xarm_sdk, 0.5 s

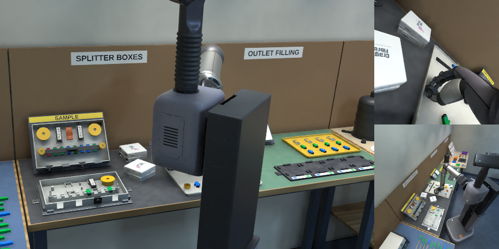R 297 -423 24, 0 0 -100, 45 -89 0, 11, tips 13 27 104, 20 50 105, 5 50 105, -8 34 55. Base. Camera -486 1126 857, 40 -85 -36, -89 -44 6
arm.set_servo_cartesian([296.9, -423.2, 24.1, 179.8, 0.0, 26.9])
arm.set_gripper_position(115)
arm.move_thumb(12.7, 26.7, 104.3)
arm.move_index(20.2, 50.2, 105.3)
arm.move_middle(5.5, 50.2, 105.2)
arm.move_ring(-8.4, 33.6, 55.4)
base.move(0.0, 0.0, 0.0)

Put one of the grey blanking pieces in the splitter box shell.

arm.set_servo_cartesian([304.9, -404.3, 73.9, 179.9, 0.0, 28.5])
arm.set_gripper_position(0)
arm.move_thumb(13.6, 37.6, 100.9)
arm.move_index(19.5, 44.5, 103.7)
arm.move_middle(4.6, 44.8, 103.3)
arm.move_ring(-8.4, 33.6, 53.4)
base.move(-0.1, -0.2, 0.0)
